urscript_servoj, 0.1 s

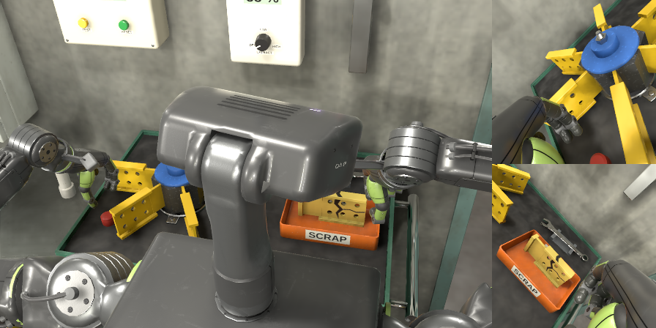R joints 114 51 -84 139 82 -84 75, 357 -119 1142, 1 0 -100, 97 26 1, 14, tips 17 26 107, 18 68 108, 6 43 74, -10 41 66, -21 39 59. L joints 134 103 -122 117 82 -68 9, 388 440 1047, 0 0 -100, -99 14 0, 42, tips 15 -18 125, 24 -76 125, 7 -75 125, -10 -40 66, -21 -40 59. Torso joints 459. Base. Camera -322 -124 1762, 75 25 -62, 27 -96 -6
servoj([1.9836, 0.8910, -1.4747, 2.4182, 1.4264, -1.4647, 1.3093]) # right
rq_move(217) # right
set_thumb([0.017, 0.026, 0.107]) # right
set_index([0.018, 0.068, 0.108]) # right
set_middle([0.006, 0.043, 0.074]) # right
set_ring([-0.010, 0.041, 0.066]) # right
set_little([-0.021, 0.039, 0.059]) # right
servoj([2.3404, 1.7968, -2.1273, 2.0507, 1.4227, -1.1812, 0.1606]) # left
rq_move(144) # left
set_thumb([0.015, -0.018, 0.125]) # left
set_index([0.024, -0.076, 0.125]) # left
set_middle([0.007, -0.075, 0.125]) # left
set_ring([-0.010, -0.040, 0.066]) # left
set_little([-0.021, -0.040, 0.059]) # left
set_torso([0.459])
set_base([0.000, 0.000, 0.0000])

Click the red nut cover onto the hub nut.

servoj([1.9837, 0.8902, -1.4749, 2.4184, 1.4266, -1.4650, 1.3104]) # right
rq_move(218) # right
set_middle([0.007, 0.043, 0.074]) # right
set_ring([-0.010, 0.040, 0.066]) # right
set_little([-0.021, 0.040, 0.059]) # right
servoj([2.2939, 1.8088, -2.1662, 2.0564, 1.3826, -1.1040, 0.1634]) # left
set_thumb([0.015, -0.019, 0.125]) # left
set_base([0.000, 0.000, -0.0005])
